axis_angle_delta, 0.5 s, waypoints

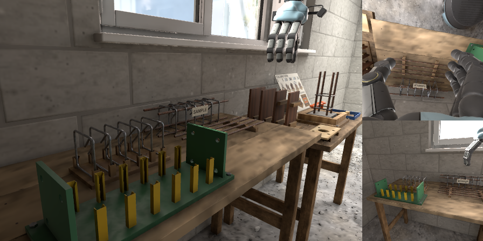R 376 -599 321, 0 3 -100, 2 100 3, 128, tips 0 -78 176, 30 73 178, 0 73 178, -30 73 178. Camera 132 344 318, 58 -78 -25, -80 -60 2

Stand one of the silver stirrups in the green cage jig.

position: 8.0 9.9 -1.1; rotation: 0.86 -0.08 -0.50 3.4; gripper: 9.5; thumb: 0.0 1.3 -0.1; index: 0.0 -2.2 0.0; middle: 0.0 -2.2 0.0; ring: 0.0 -2.2 0.0
